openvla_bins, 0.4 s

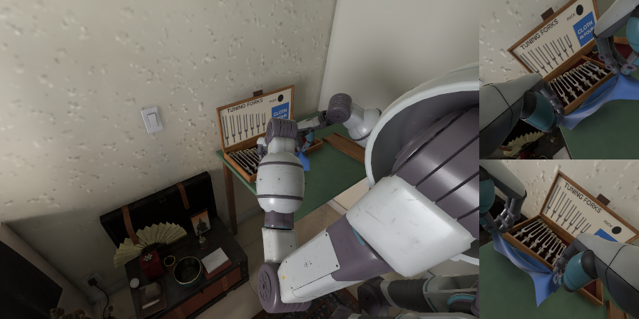R 283 -54 1029, 4 80 60, -64 -44 63, 0, tips 22 50 152, 30 67 154, 6 65 154. L 121 15 956, 7 79 61, 41 54 -74, 0, tips 21 -50 152, 29 -67 154, 6 -64 153. Base. Camera 748, -5 -79 -61

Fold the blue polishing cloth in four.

128 128 128 128 128 128 0 128 128 128 128 128 128 128 128 128 128 128 129 128 128 128 0 128 127 127 128 128 128 128 128 128 128 128 128
